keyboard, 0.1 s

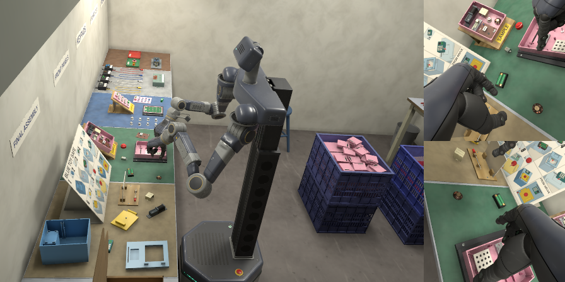R -126 1143 1730, 0 100 0, -63 0 -77, 68, tips 15 -10 123, 15 101 125, 6 44 74, -10 40 66, -21 39 60. L -141 1092 1538, 0 100 0, 89 0 -46, 18, tips 15 -24 124, 15 -70 126, 6 -43 74, -10 -40 66, -21 -39 59. Base. Camera 1255, 7 53 84, 99 -13 0

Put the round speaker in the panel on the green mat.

R> f2 s8 q6 x20 thumb 0 1 -2 L> a7 f1 s26 q3 x1
